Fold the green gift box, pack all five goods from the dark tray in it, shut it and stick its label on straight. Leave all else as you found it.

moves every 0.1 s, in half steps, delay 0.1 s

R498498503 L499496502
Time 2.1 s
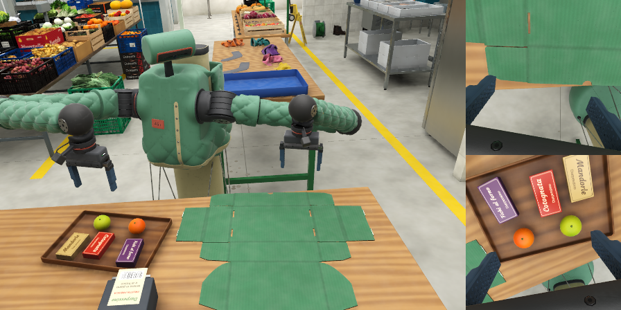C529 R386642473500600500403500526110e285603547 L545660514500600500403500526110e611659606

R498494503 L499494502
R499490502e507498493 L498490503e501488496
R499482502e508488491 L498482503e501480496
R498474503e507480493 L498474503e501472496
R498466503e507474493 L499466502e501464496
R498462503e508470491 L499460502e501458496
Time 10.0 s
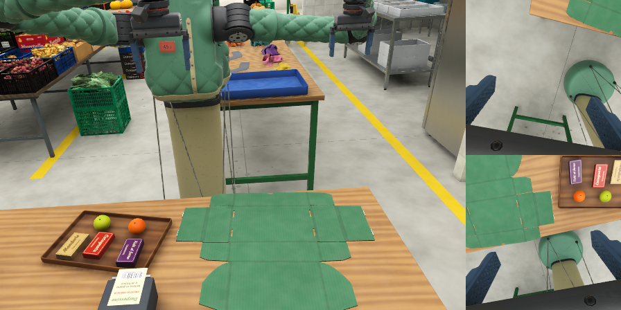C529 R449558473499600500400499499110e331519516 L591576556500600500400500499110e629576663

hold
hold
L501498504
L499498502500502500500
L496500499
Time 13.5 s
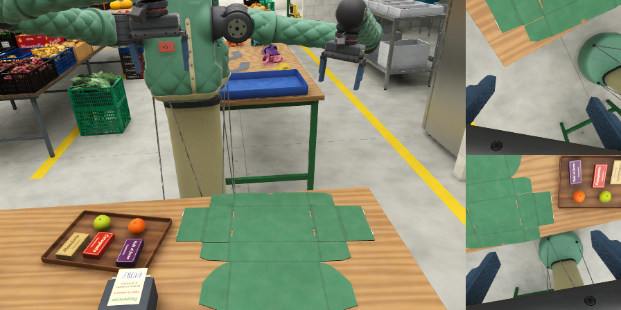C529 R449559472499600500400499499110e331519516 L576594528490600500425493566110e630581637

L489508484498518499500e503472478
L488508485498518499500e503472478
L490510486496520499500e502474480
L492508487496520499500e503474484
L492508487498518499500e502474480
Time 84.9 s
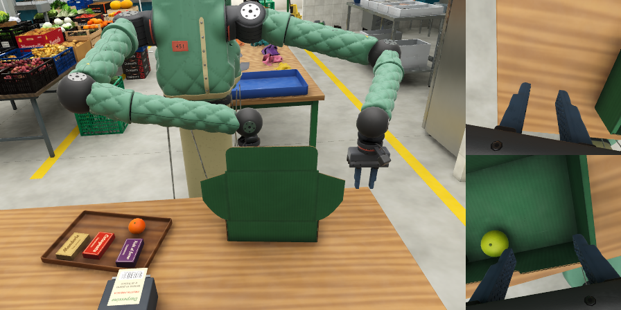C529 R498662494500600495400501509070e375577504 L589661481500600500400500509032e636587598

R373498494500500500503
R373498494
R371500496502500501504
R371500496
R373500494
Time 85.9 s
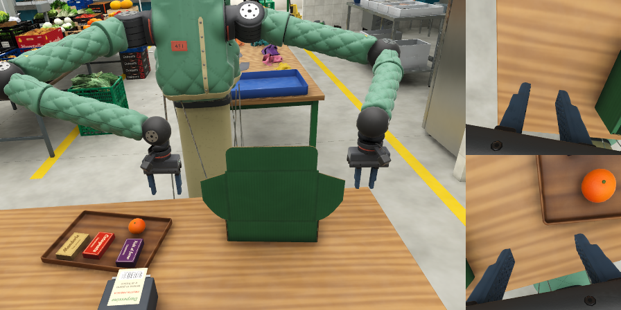C529 R430663491500600495400501509074e313570526 L589661481500600500400500509032e636587598

R380498494e425492562
R423498498e458496537
R472500501e491500508
hold
R502498501
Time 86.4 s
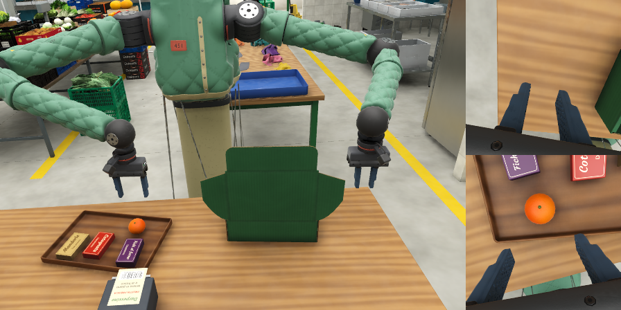C529 R406663490500600496400501509074e296567539 L589661482500600500400500509032e636587598

R499502497
R495528484
R494558468497502501497
R494576467
R496578473
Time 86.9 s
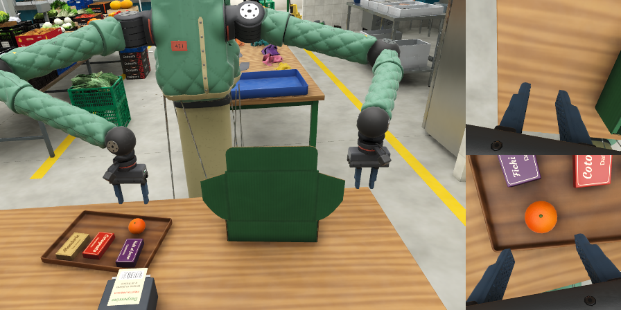C529 R406668487500600496400500509074e298570538 L589661481500600500400500509032e636587598

R498572487e526536483
R499560497
R497542501
R497534503
R497518501
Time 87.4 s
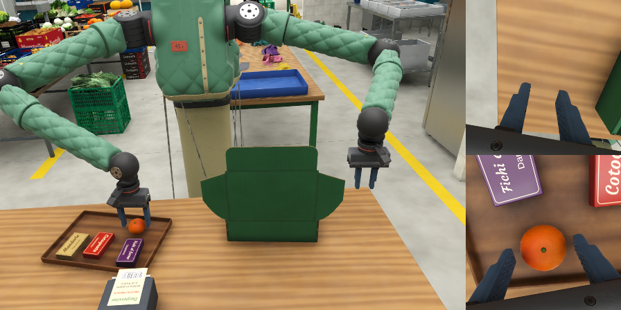C529 R406687482499600495400500510071e303579535 L589661481500600500400500509032e636587598

hold
hold
R499496502500500500497
hold
R499498502
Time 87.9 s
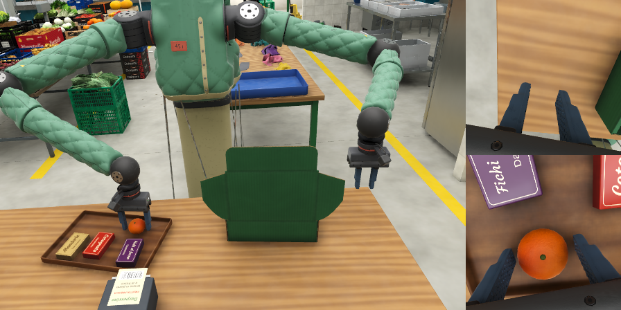C529 R406691482499600495400500510070e303580535 L589661481500600500400500509032e636587598

R499498502498500499497
hold
R497498503500500500497
hold
R497498501500500500497
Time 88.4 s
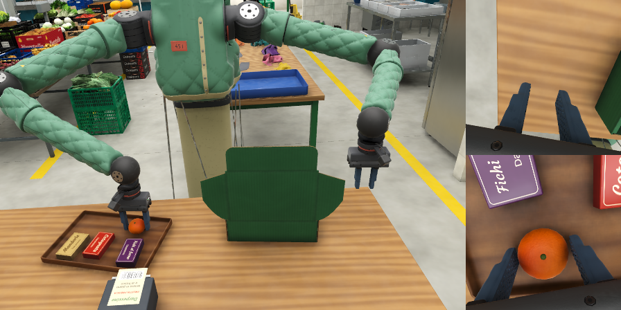C529 R406691482499600494400500510062e303580535 L589661481500600500400500509032e636587598

hold
R499498502500500500497
hold
R499498504500500500497
hold
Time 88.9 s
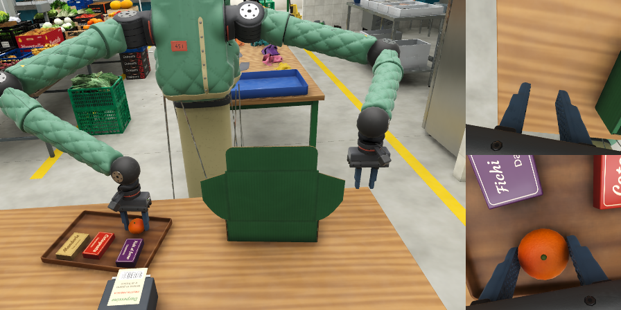C529 R406691482499600494400499510055e304580535 L589661481500600500400500509032e636587598

hold
R497498501500500500497
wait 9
R497476501
R497446501
R502408501
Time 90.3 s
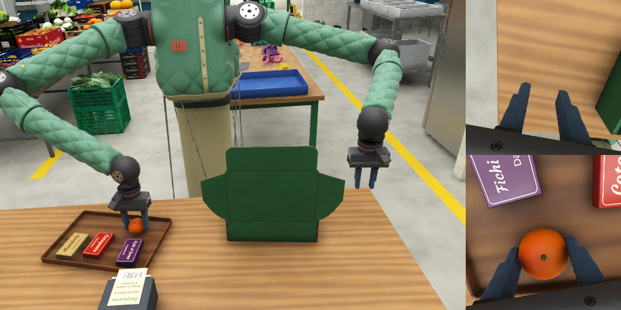C529 R405689482499600495400499510053e303580535 L589661481500600500400500509032e636587598

R509386505e496448494
R541388509e518450477
R577414515
R606454518
R622484521
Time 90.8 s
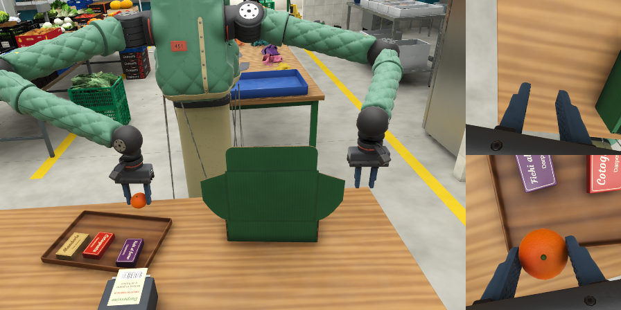C529 R415664483499600494400500510053e304568532 L589661482500600500400500509032e636587598

R629496523
R625498524e609514437
R625496524
R627494525
R627496525
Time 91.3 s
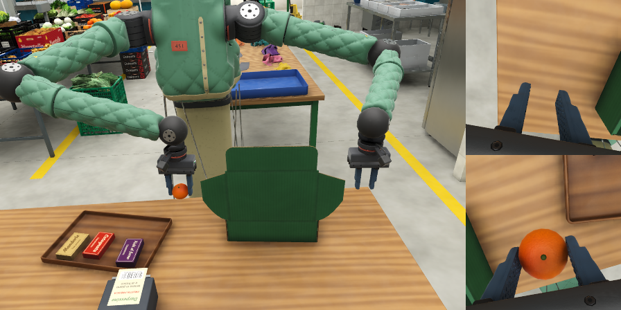C529 R445663488498600495401499510053e330571516 L589661481500600500400500509032e636586598

R625496522
R627498523
R629498525
R627500525
R621508523
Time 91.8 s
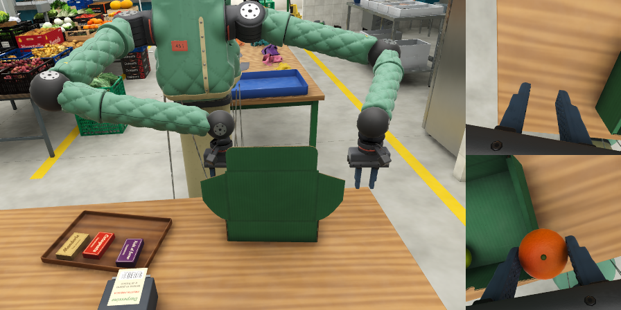C529 R483663494498600495401499510053e362576506 L589661481500600500400500509032e636587598

R601542520
R573578515
R535590507
R511582504
R496568501
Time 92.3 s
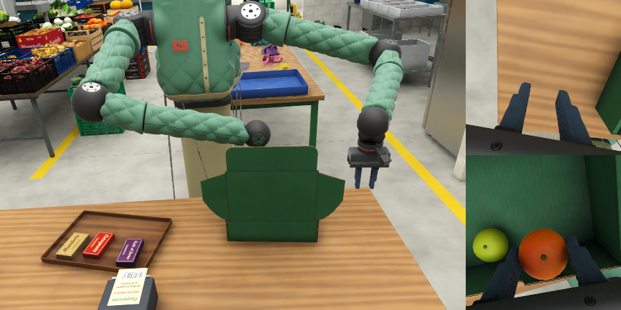C529 R507674498498600495400499510053e386587505 L589661481500600500400500509032e636587598

R495552503
R497536503
R499526504
hold
R497500501
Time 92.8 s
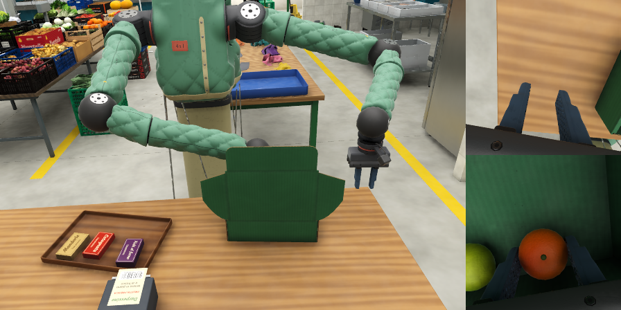C529 R507691498499600495400499510053e388594507 L589661481500600500400500509032e636586598

hold
hold
R497496501
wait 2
R497494501
hold
